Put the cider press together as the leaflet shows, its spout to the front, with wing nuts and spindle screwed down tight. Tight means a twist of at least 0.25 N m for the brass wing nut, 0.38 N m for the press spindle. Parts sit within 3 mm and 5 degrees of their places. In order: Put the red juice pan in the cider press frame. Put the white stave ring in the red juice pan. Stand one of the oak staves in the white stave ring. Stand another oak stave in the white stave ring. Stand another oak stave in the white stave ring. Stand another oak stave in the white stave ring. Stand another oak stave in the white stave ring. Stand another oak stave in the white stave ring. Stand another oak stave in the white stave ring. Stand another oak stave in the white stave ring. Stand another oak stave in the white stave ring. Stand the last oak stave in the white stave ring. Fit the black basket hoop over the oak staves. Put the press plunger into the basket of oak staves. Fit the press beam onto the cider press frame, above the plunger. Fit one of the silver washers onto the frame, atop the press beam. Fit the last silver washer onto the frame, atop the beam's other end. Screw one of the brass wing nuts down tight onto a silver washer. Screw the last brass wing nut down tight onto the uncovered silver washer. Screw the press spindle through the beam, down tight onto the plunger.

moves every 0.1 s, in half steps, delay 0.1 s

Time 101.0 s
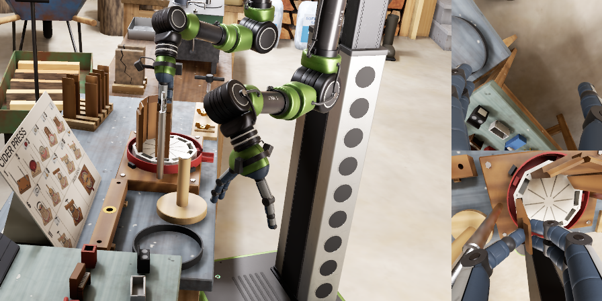C526 R474668650500600510501490600001t500492645i512510646m488509646e539630717 L529674531500600500578500437126t500575645i512426647m488426647e571630607

R503498503
hold
Rt500522488i500480490
hold
R500500503
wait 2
R502500504
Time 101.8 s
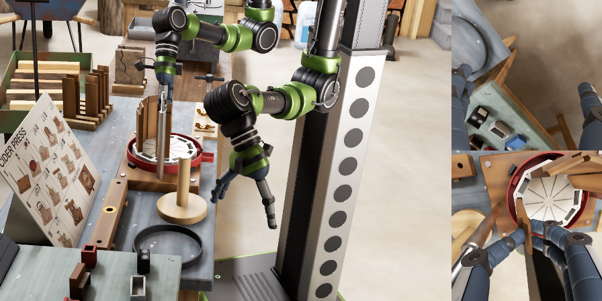C526 R475668650500600510501490600001t500491645i512510646m488509646e539630717 L529674531500600500578500437126t500575645i512426647m488426647e571630607

hold
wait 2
R502500501
R503504503500498500500
R505508504500496500500
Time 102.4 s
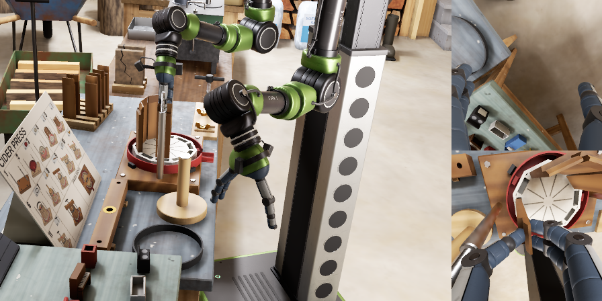C526 R475669650500600510501490600001t500491645i512510646m488509646e539630717 L529674531500600500578500437126t500575645i512426647m488426647e571630607

R506508505
R503506505
R502506504
R502508501
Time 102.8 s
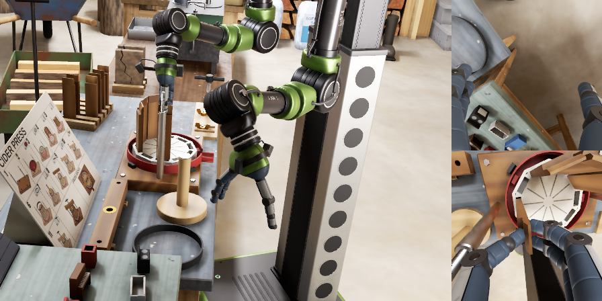C526 R475670651500600510499490600001t500491645i512510646m488509646e540630718 L529674531500600500578500437126t500575645i512426647m488426647e571630607

R502510501
R502512501
R502514501497498500500
R502514501496498499500
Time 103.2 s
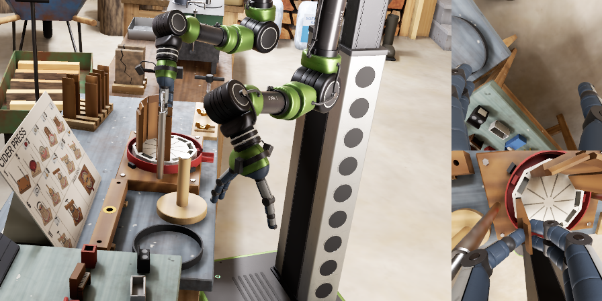C526 R475671651500600510499490600001t500491645i512510646m488509646e540630718 L529674531500600500578500437126t500575645i512426647m488426647e571630607

R499514502493500499500
R499512502493500499500
R499512502493500499500
R500512500494500498500
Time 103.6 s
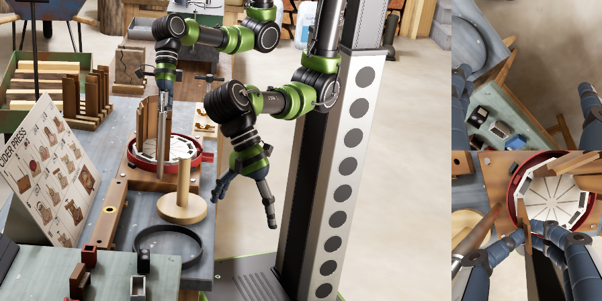C526 R475674651501600506499494600001t500491645i512509646m488509646e541630718 L529674531500600500578500437126t500575645i512426647m488426647e571630607

R500510500
R500506500
R500502500
hold
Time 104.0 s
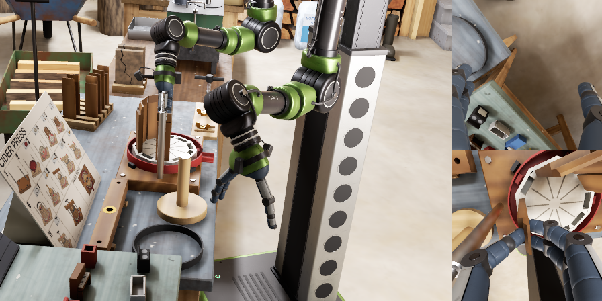C526 R474676650502600504499496600001t500491645i512509646m488509646e541630718 L529674531500600500578500437126t500575645i512426647m488426647e571630607

hold
Rt500511495i500490496m500489496
R502496501t500499500i500499500m500499500
R502486501t500499500i500501500m500501500
R500472503t500498500i500503500m500503500
R495456506t500497499i500504499m500504499
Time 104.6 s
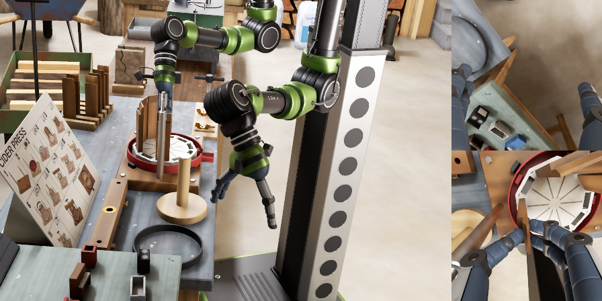C526 R475675650502600504499496600004t500489645i512511646m488511647e541630718 L529674531500600500578500437126t500575645i512426647m488426647e571630607

R489448517i500503500
R468446544502502501500t500497500m500503500
R445450574502504501500
R422462604502506501500t500498501
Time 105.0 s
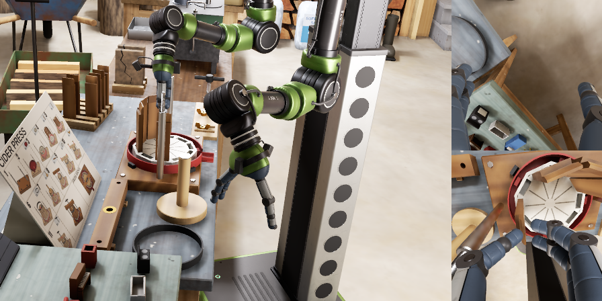C526 R471667654501600504499496600011t500486645i512514646m488514646e540630716 L529674531500600500578500437126t500575645i512426647m488426647e571630607

R405478624503508500500i500501500
R395490637503508500500
R391500641503508500500
R391504644504508501500
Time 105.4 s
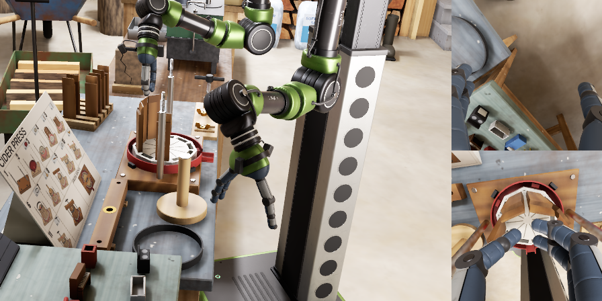C526 R458663671502600504503495600013t500485646i512515646m488515646e536630713 L529674531500600500578500437126t500575645i512426647m488426647e571630607

R393506642503508503500
R391508644503508503500
R391508644504508501500
R391510644504508501500
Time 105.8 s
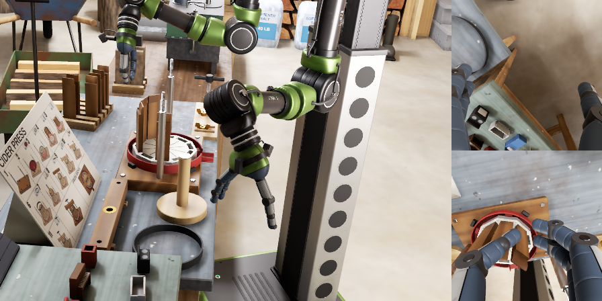C526 R438664697501600505508495600013t500484646i512515646m488515646e520629713 L529674531500600500578500437126t500575645i512426647m488426647e571630607

R391512644504508501500
R393516642503508503500
R395522639503508503500
R405538624
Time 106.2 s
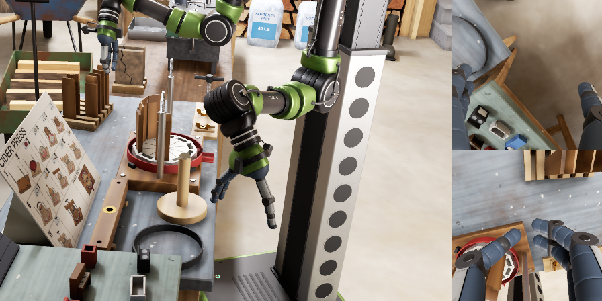C526 R420667720501600506513494599013t500484646i512515646m488515646e502625719 L529674531500600500578500437126t500575645i512426647m488426647e571630607

R422552604503506500500
R448558571
R471552541
R489534517
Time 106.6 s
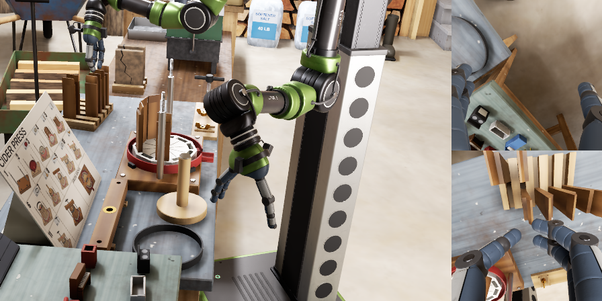C526 R407675736502600507516493599013t500484646i512515646m488515646e491619725 L529674531500600500578500437126t500575645i512426647m488426647e571630607

hold
R500504500
hold
hold
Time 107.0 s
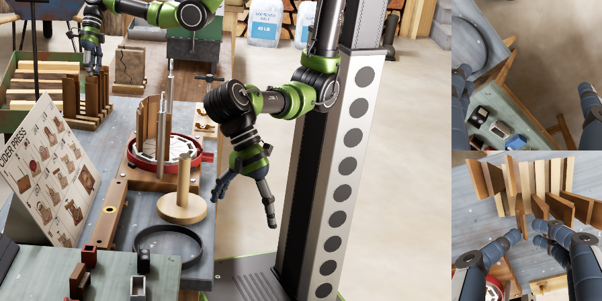C526 R406678737502600507516492598013t500484646i512515646m488515646e491619726 L529674531500600500578500437126t500575645i512426647m488426647e571630607

hold
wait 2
R503498497
hold
hold
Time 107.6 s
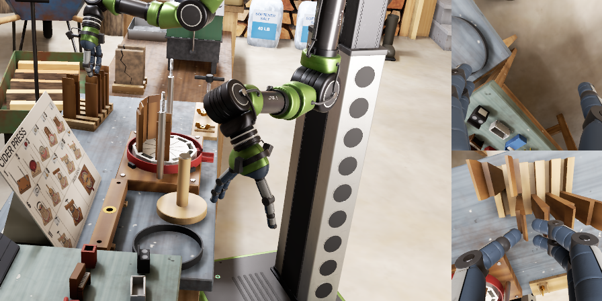C526 R406678737502600507516492598013t500484646i512515646m488515646e491619726 L529674531500600500578500437126t500575645i512426647m488426647e571630607

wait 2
R501502498
R500506497
R498512496
R497518497502498501500
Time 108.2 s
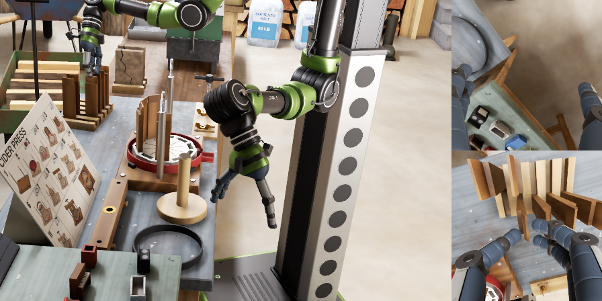C526 R406679737502600507516492598013t500484646i512515646m488515646e491619725 L529674531500600500578500437126t500575645i512426647m488426647e571630607

R498522499
R500522500
R503518500
R503514500
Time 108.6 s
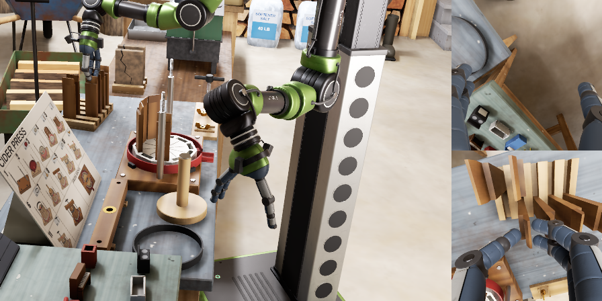C526 R405683736501600508515492599013t500484646i512515646m488515646e490619725 L529674531500600500578500437126t500575645i512426647m488426647e571630607

hold
hold
hold
hold
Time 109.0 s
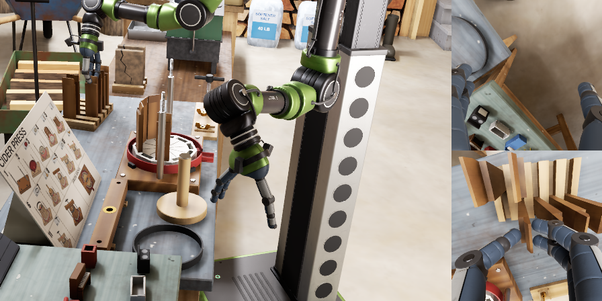C526 R405684736501600508515492599013t500484646i512515646m488515646e490619725 L529674531500600500578500437126t500575645i512426647m488426647e571630607

R503500500t500505500i500496500m500495500
hold
Rt500505500i500496500m500495500
Rt500505500i500496500m500495500
Rt500501500i500496500m500500499
R503494500t500505498i500497499m500496499
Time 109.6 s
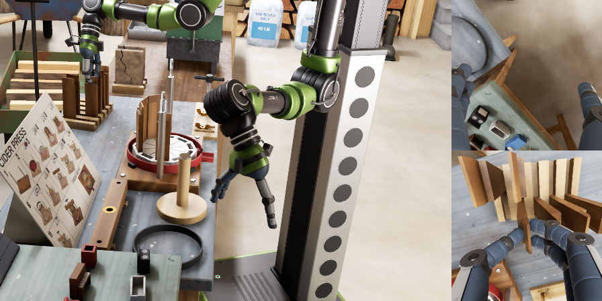C526 R405684736501600508515492599004t500489646i512511647m488510647e490619725 L529674531500600500578500437126t500575645i512426647m488426647e571630607

R503480500t500514493i500491496m500489495
R504464498t500522487i500484492m500482492
R508442488499502502500t500524486i500482491m500480491
R517428470500504500500i500482491
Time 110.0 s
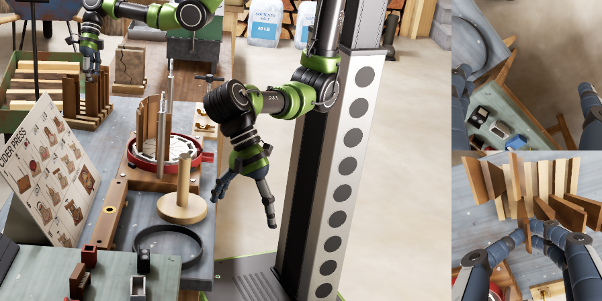C526 R406682736501600508515492599001t500491645i512510646m488510646e490619725 L529674531500600500578500437126t500575645i512426647m488426647e571630607

R534426432500510500500m500480490
R552436395500516500500
R568452364500520500500
R577466347500522500500
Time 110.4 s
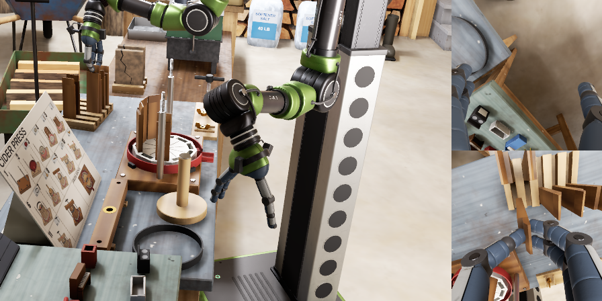C526 R411670725501600508521492597001t500492645i512510646m488509646e500624719 L529674531500600500578500437126t500575645i512426647m488426647e571630607

R581476338498522499500
R583482337498522499500
R583486337498522499500
R581488338497522500500
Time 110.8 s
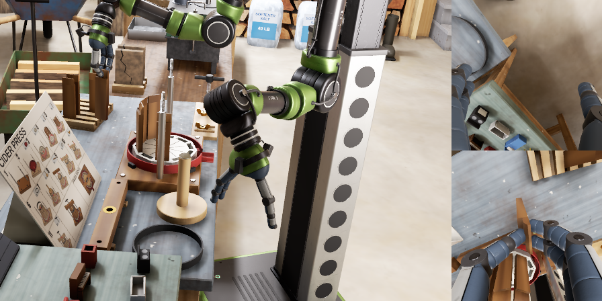C526 R422666702503600509532491594001t500492645i512510646m488509646e511628713 L529674531500600500578500437126t500575645i512426647m488426647e571630607

R581490338496522502500
R586490339496524502500
R592494345493524502500
R598498353493524502500
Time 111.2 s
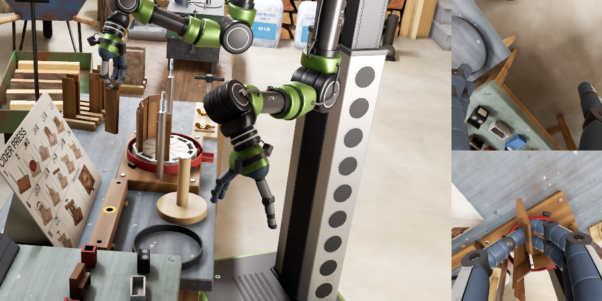C526 R437665671503600507545492589001t500492645i512510646m488509646e524630709 L529674531500600500578500437126t500575645i512426647m488426647e571630607

R608508382497522500500
R612516414500520497500
R597520454503516497500
R572518483504512495500
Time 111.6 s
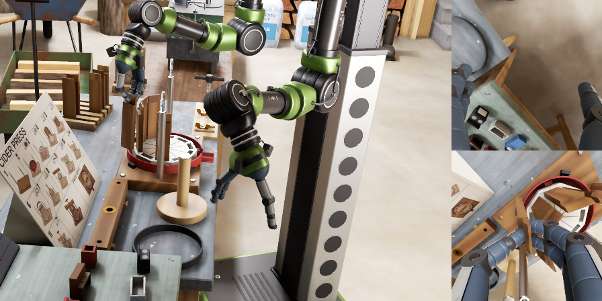C526 R452666653504600506555493583001t500492645i512510646m488509646e530630710 L529674531500600500578500437126t500575645i512426647m488426647e571630607

R543512499
hold
hold
hold
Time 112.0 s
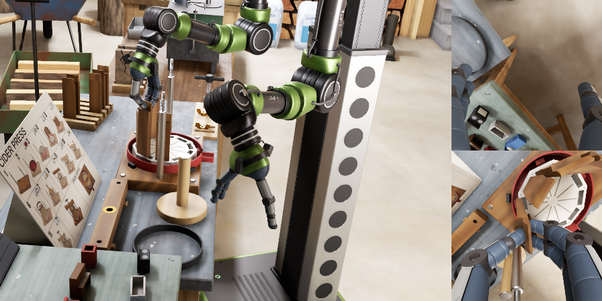C526 R462668651506600508559490580001t500492645i512510646m488509646e535630713 L530674531500600500578500437126t500575645i512426647m488426647e571630607

hold
Rt500522488i500481490
hold
hold
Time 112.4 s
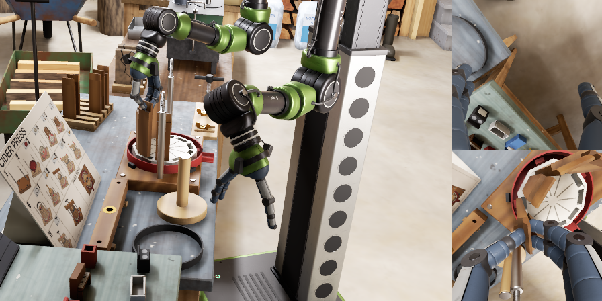C526 R462668651506600508559490580001t500492645i512509646m488509646e535630713 L529674531500600500578500437126t500575645i512426647m488426647e571630607

R502500504
hold
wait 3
R503500503
R506502505
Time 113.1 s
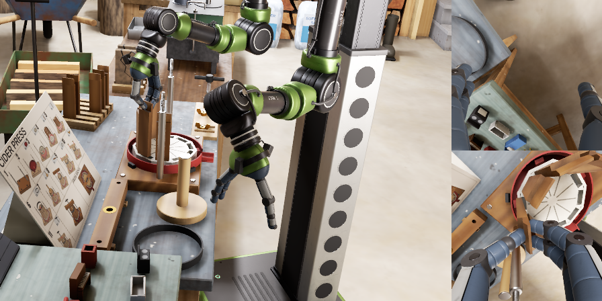C526 R462668652506600508559490580001t500492645i512509646m488509646e535630713 L529674531500600500578500437126t500575645i512426647m488426647e571630607

R508504509
R509504511
R509504511
R508504509500498500500
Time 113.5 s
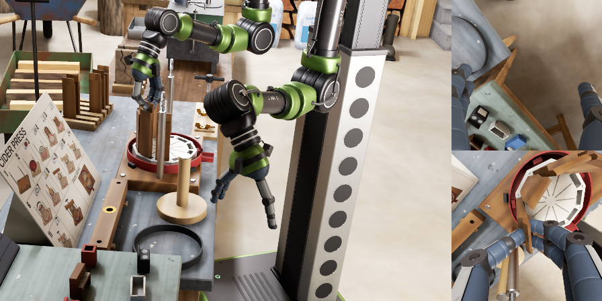C526 R463669653506600508559490580001t500492645i512509646m488509646e536630714 L529674531500600500578500437126t500575645i512426647m488426647e571630607

R506502508
R505502507
R503504505
R505506504
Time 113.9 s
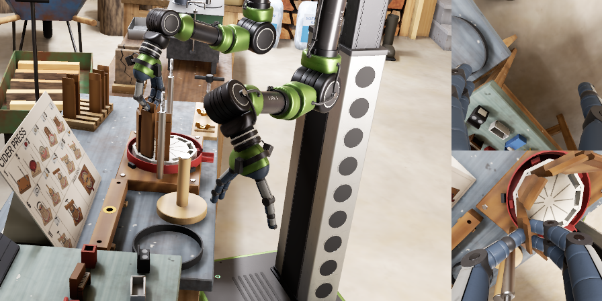C526 R464670654506600508558490581001t500492645i512509646m488509646e537630715 L529674531500600500578500437126t500575645i512426647m488426647e571630607

R503508503
R503510503
R502512501
R502514501
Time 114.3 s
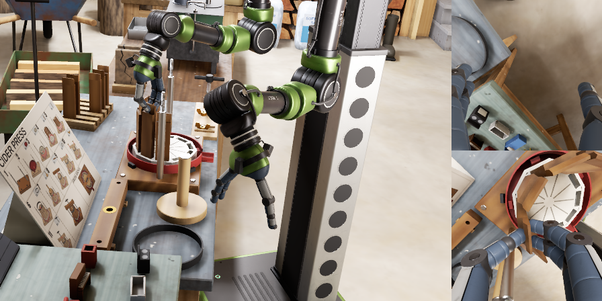C526 R464672654506599508558490581001t500492645i512509646m488509646e538630716 L529674531500600500578500437126t500575645i512426647m488426647e571630607

R499514502
R500514503
R500512503
R500512503t500521489
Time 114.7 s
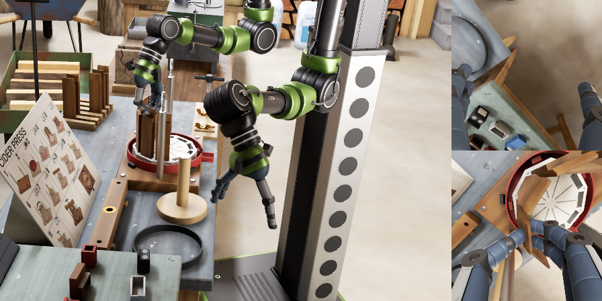C526 R464674654506599508558490581001t500492645i512509646m488509646e538630716 L529674531500600500578500437126t500575645i512426647m488426647e571630607

R499510502
R500508500
R502504501
R502502501
